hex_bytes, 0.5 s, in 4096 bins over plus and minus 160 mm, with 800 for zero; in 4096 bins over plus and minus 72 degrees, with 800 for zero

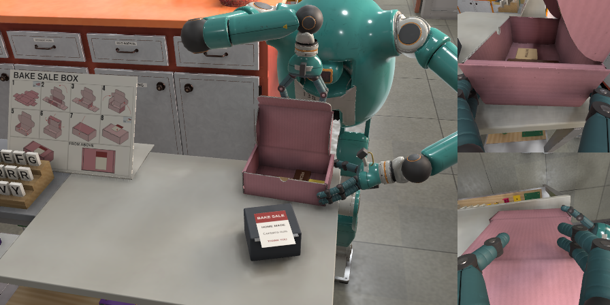R 173 635 1173, -4 99 -9, 96 1 -30, 68, tips 0 -43 145, 12 41 146, -12 42 146. L 231 805 1054, -90 34 29, 31 0 95, 126, tips 0 83 141, 12 -82 141, -12 -80 143. Base. Camera 1600, -3 55 83, 100 5 0

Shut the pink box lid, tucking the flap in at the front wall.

5767FB7F094E7BE73D7578008008008008008008008008008008008008008008000008007B780B80083981380083680F800800800
